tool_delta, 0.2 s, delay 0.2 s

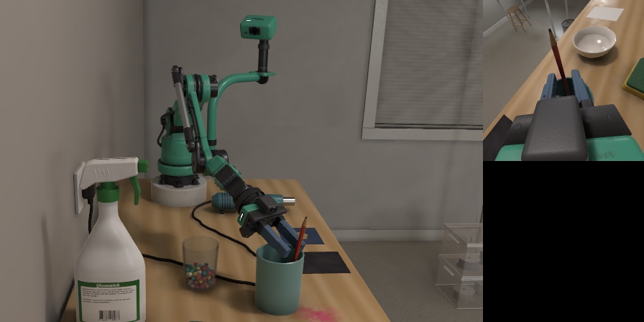R 94 373 812, 60 41 -69, -75 0 -66, 24. Camera 489, 1 27 96, 100 -4 0

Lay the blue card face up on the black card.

R504479468506495496504
